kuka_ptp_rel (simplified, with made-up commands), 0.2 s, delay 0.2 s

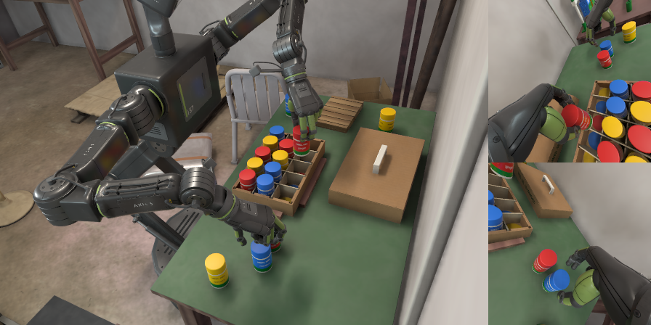R joints 98 82 -92 106 96 -58 -6, 462 -362 105, 0 0 -100, 86 50 0, 55, tips 15 12 124, 24 82 126, 6 82 125, -10 40 66, -22 39 60. L joints 127 22 -114 108 94 -43 44, 447 -32 172, 0 0 -100, -72 70 0, 40, tips 15 -18 124, 24 -73 125, 6 -73 125, -10 -43 56, -22 -41 51. Torso joints 310. Base. Camera 750 -857 821, -39 65 -65, 89 44 -10

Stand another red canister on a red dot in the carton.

R: GRIP(55.7)
L: PTP_REL {A1 -0.36, A2 -0.31, A3 -0.22, A4 0.05, A5 -0.78, A6 0.29, A7 0.68}
L: GRIP(24.8)
